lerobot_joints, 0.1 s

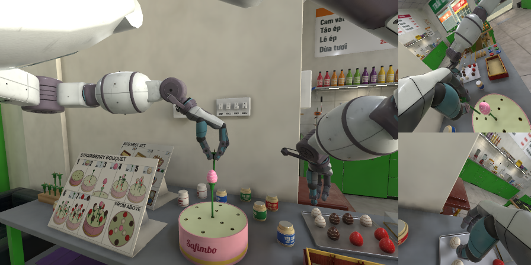R joints 93 49 -101 73 50 -51 74, 865 -444 89, 1 1 -100, 88 -48 1, 45, tips 21 25 153, 34 90 155, 9 91 155. L joints 97 33 -86 107 78 -52 9, 640 -97 283, 1 -4 -100, -40 91 -4, 0, tips 22 -49 152, 34 -70 154, 9 -70 154. Torso joints 534. Base. Camera 34 -296 417, 92 37 -9, 37 -93 -2
{"right_j1.pos": 93.2, "right_j2.pos": 49.2, "right_j3.pos": -101.4, "right_j4.pos": 73.3, "right_j5.pos": 49.8, "right_j6.pos": -51.1, "right_j7.pos": 74.4, "right_grip.pos": 38, "right_thumb_x.pos": 21.1, "right_thumb_y.pos": 25.4, "right_thumb_z.pos": 153.3, "right_index_x.pos": 33.6, "right_index_y.pos": 90.3, "right_index_z.pos": 155.0, "right_middle_x.pos": 9.2, "right_middle_y.pos": 90.8, "right_middle_z.pos": 154.6, "left_j1.pos": 97.0, "left_j2.pos": 32.7, "left_j3.pos": -86.2, "left_j4.pos": 106.5, "left_j5.pos": 78.3, "left_j6.pos": -52.5, "left_j7.pos": 9.2, "left_grip.pos": 0, "left_thumb_x.pos": 21.8, "left_thumb_y.pos": -48.9, "left_thumb_z.pos": 152.4, "left_index_x.pos": 34.0, "left_index_y.pos": -69.8, "left_index_z.pos": 154.1, "left_middle_x.pos": 9.0, "left_middle_y.pos": -69.7, "left_middle_z.pos": 153.8, "t1.pos": 533.7, "forward.pos": 0.0, "left.pos": 0.0, "turn_left.pos": 0.0}

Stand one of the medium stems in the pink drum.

{"right_j1.pos": 93.4, "right_j2.pos": 49.3, "right_j3.pos": -101.4, "right_j4.pos": 73.6, "right_j5.pos": 49.8, "right_j6.pos": -51.3, "right_j7.pos": 74.4, "right_grip.pos": 38, "right_thumb_x.pos": 21.0, "right_thumb_y.pos": 25.5, "right_thumb_z.pos": 153.3, "right_index_x.pos": 33.1, "right_index_y.pos": 90.9, "right_index_z.pos": 154.9, "right_middle_x.pos": 9.3, "right_middle_y.pos": 90.9, "right_middle_z.pos": 154.6, "left_j1.pos": 94.1, "left_j2.pos": 32.0, "left_j3.pos": -87.9, "left_j4.pos": 105.5, "left_j5.pos": 75.1, "left_j6.pos": -49.2, "left_j7.pos": 8.6, "left_grip.pos": 0, "left_thumb_x.pos": 23.5, "left_thumb_y.pos": -64.3, "left_thumb_z.pos": 146.7, "left_index_x.pos": 31.9, "left_index_y.pos": -60.8, "left_index_z.pos": 151.1, "left_middle_x.pos": 8.2, "left_middle_y.pos": -62.8, "left_middle_z.pos": 150.7, "t1.pos": 532.7, "forward.pos": 0.0, "left.pos": 0.1, "turn_left.pos": 0.0}
